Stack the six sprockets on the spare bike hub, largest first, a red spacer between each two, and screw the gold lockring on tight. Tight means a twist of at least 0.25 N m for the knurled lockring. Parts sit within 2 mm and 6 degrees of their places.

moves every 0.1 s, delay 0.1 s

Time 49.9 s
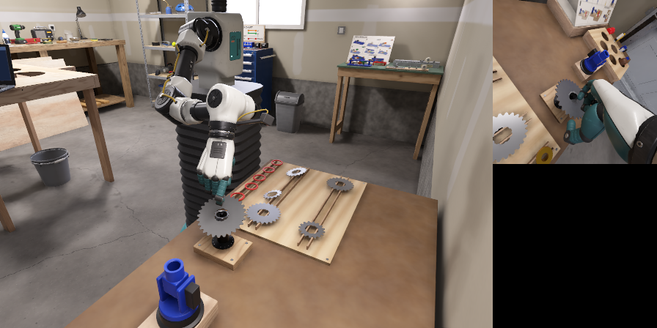C527 R488597400499599517484516403030t516516607i516578608m506544574r490540566l478539560e445562481

R500498501
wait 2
Rt500499504i500503505m500500504
Rt503492512i502512514m499505522
Rt500482516i503521516m499528544
Rt499476512i505522510m500552544
Rt498480505i506515503m501553528
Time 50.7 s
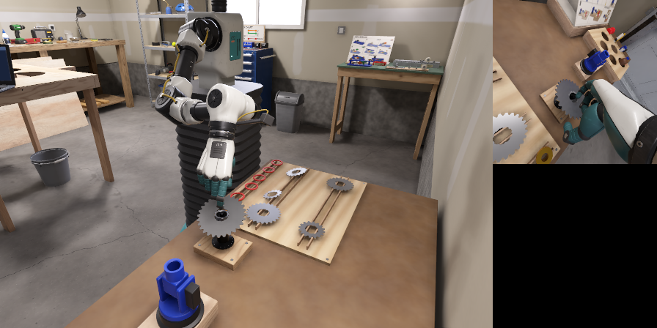C527 R488597400499599517484516403046t518508618i517591622m505548598r490540566l478539560e445562481

Rt499489500i505506500m502538508
Rt499496499m501518500
hold
Rm500503500
R499496497499501500500t499505501i500495501m500495500
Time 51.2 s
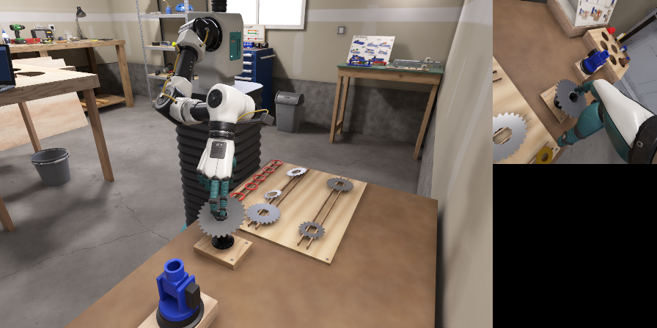C527 R488597400499599517484516403096t516488623i523606624m506606625r490540566l478539560e445562481

R497493488498504500500
R495490480498508499500m500499500
R494491476497511498500m500499500
R494494477497512498500m500499500
R495498480497510499500
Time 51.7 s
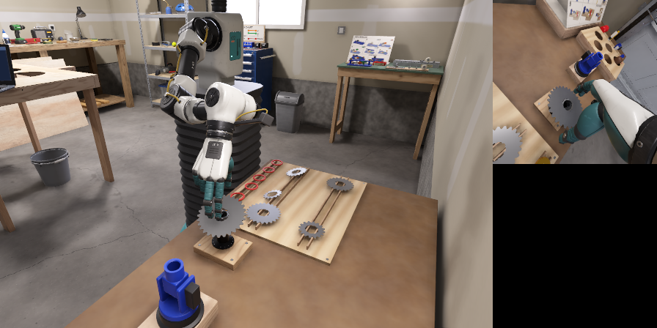C527 R487595393502599514475514404094t515493624i523601625m506603625r490540566l478539560e451561479

R497500486498507499500
R498500494
hold
hold
hold
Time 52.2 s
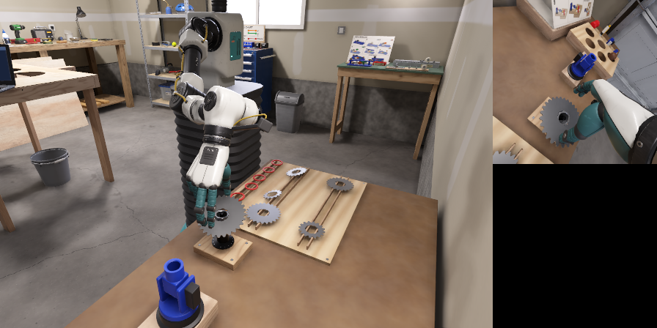C527 R485595387504599512466512407092t515493624i523601625m506601625r490540566l478539560e457558477

R500504501
R500509501
R500510502500501500500
R499505502
R500503502
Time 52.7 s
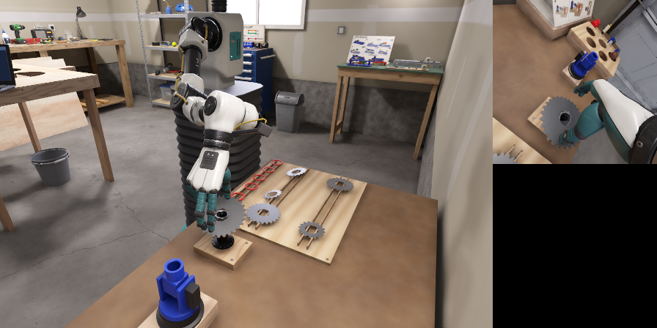C527 R485598387504599511466512407092t515493624i523601625m506601625r490540566l478539560e458559478

R500502502
R500503502
R499503502
R499503502
R500502503
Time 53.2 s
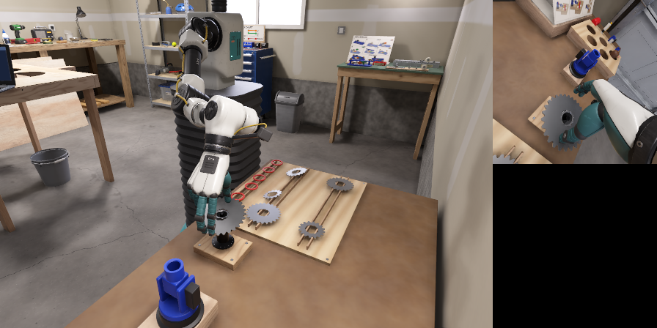C527 R485600387504599511465512407092t515493624i523601625m506601625r490540566l478539560e458560478

R500501504
R501500506t501500501
R501499506
R501498505
hold
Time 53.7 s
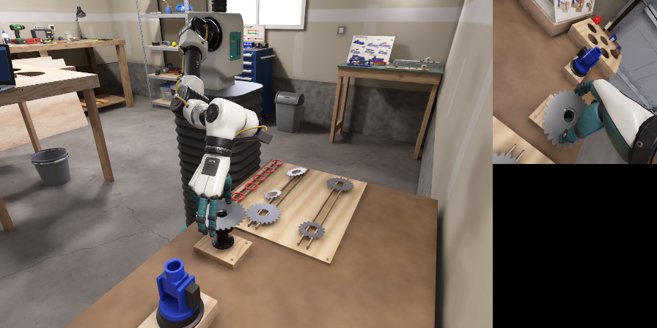C527 R486602388504599511465512407093t515493624i523601625m506601625r490540566l478539560e457561479

R500499503
R500499503
hold
R499499500t499500500
R498498497
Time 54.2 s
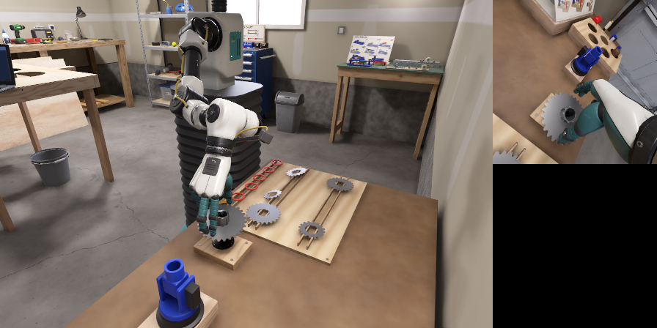C527 R486602389504599511465512407093t516493625i523601625m506601625r490540566l478539560e457562479

R498494497
R498489499
R500484502
R501481505
R502481507
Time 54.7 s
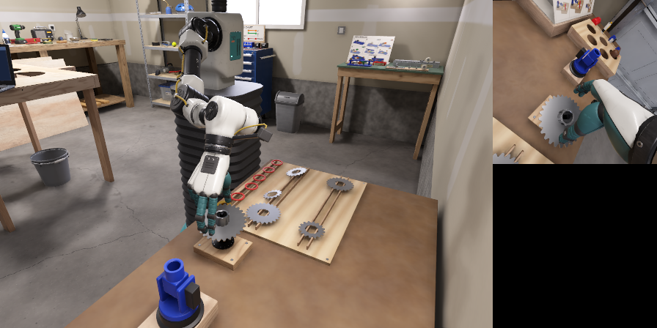C527 R486600387504599511465512407092t515493625i523601625m506601625r490540566l478539560e457560478

R501483508
R501488506
hold
hold
hold
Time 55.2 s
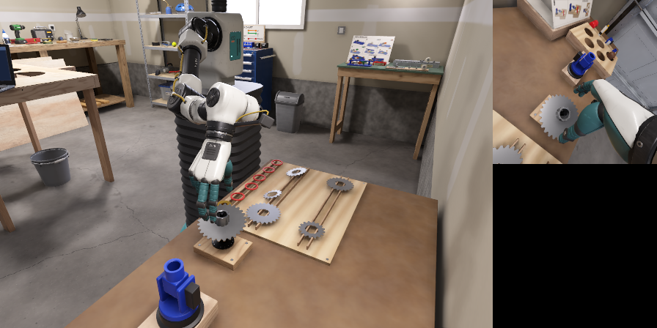C527 R486594390504599511465512407092t515493625i523601625m506601625r490540566l478539560e455560478

hold
Ri499500500m499493500
Rt500498499i496502499m498476494
Rt501496499i494504499m499453475
Rt500495499i493504499m501452455
Rt500496499m501469461
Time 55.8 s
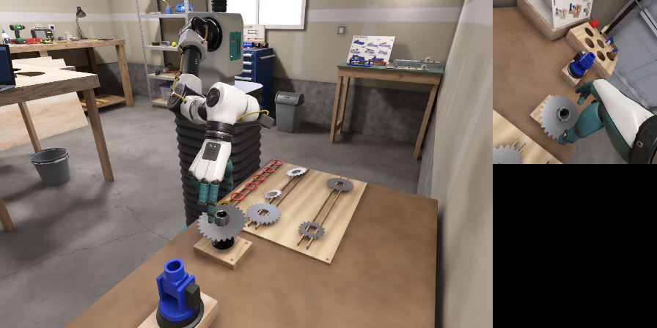C527 R486594389504599511465512407075t515490624i518605624m505554601r490540566l478539560e455560478

Rm501490478
Rm501498491
Ri500501500m500499494
R499498502499499500500t500505501i500495501
R500499502499496500500t500511501i500488501
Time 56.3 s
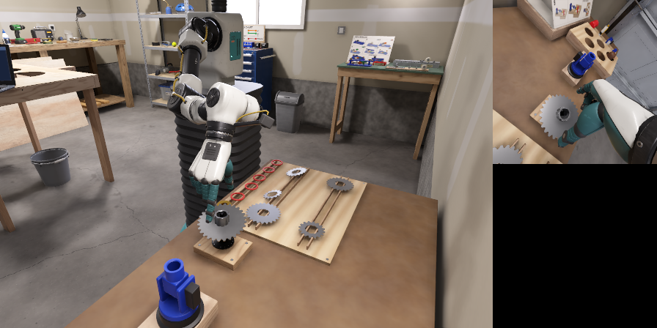C527 R486594389504599511465512407071t515488623i515605624m506544576r490540566l478539560e455560478

R500500503499491500500t500513501i500486500
R501501504499486500500t500512498i500487494
R501503505498483499500t500511493i500487485
R501504505498481499500t500512485i500492488
R501504505498480499500t500509486
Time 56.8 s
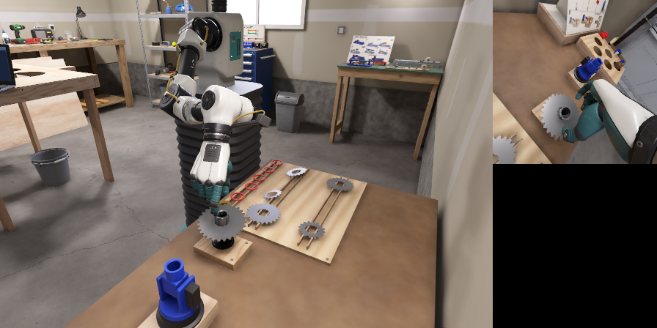C527 R487595390503599510484510402040t515507620i515582615m506543574r490540566l478539560e449560479

R501503505499479499500t500504496i500499500
R501504505499479499500t500503500i501494496m500500498r500500499l501501499
R501504505498479499500t500501499i500499500m500501500r499500500l501500500
R501504505498480499500t500505496i500497499m500500499r500500499l500500499
R501504505498480499500t500507496i500496500m500500497r500500497l500500497
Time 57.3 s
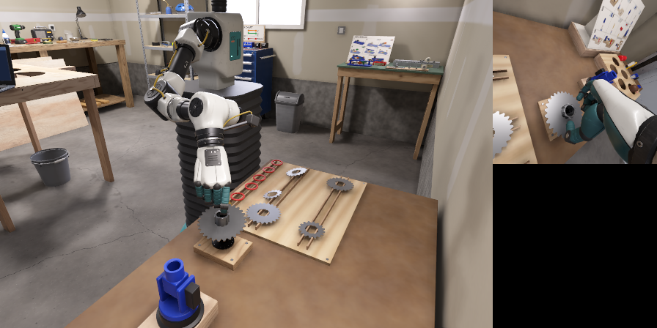C527 R487598392500600508519508402030t515515611i516578611m506544574r490540565l479539559e438558479

R502504505498479499500t501508498i501493499l501500497
R502504505498479499500t500496499i500503498m500500502r500500502l500500501
R501504505499479499500t500494500m500500503r500500502l500500502
R501504505499480499500
R501504505498479499500r500500501l500500501
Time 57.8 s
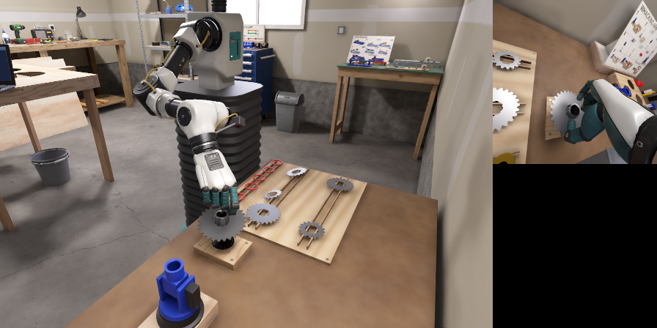C527 R488602394499600505554505416031t515516608i516579609m506543574r490540565l479539559e429553479

R502504505498479499500
R502504506498479499500
R501504506498480499500
R501504505498480499500
R501504505499481499500
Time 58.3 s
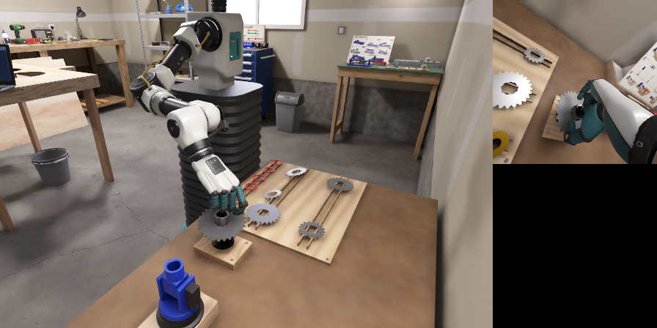C527 R489604395499600502577502436031t516515608i516579609m506543574r490540566l479539559e428551478

R502503505499482499500
R501503505499484500500
R501503504499487500500
R500505503499492500500
R500507503500496500500
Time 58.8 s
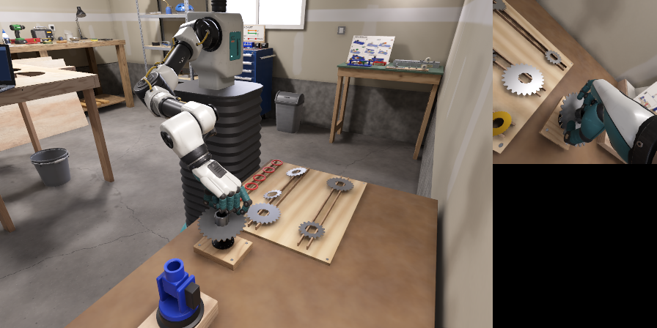C527 R489607397500600500591500460031t516515608i516579609m506543574r490540566l479539559e432552477

R500507504
R501503504
R501501505
R501501505m500500501
R501502505
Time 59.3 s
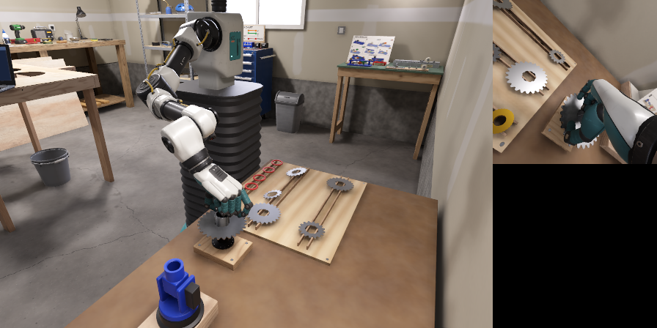C527 R490610398500600500592500461031t516515608i516579609m506543573r490540566l479539559e433553477

R501501505
Rm500500501
hold
R500495501
R500490501
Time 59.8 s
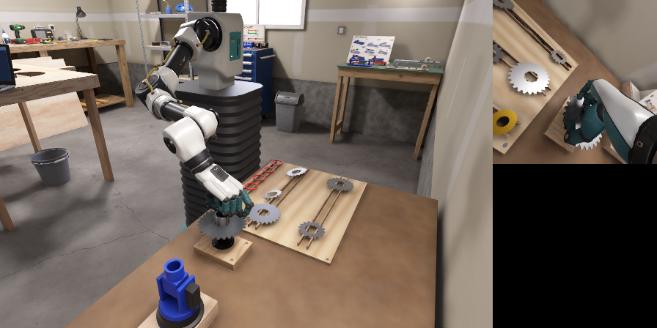C527 R490610399499600500592501461031t516515608i516579609m506543575r490540566l479539559e432553478

R498486497
R495484492
R492486483
R491489478
R493494484
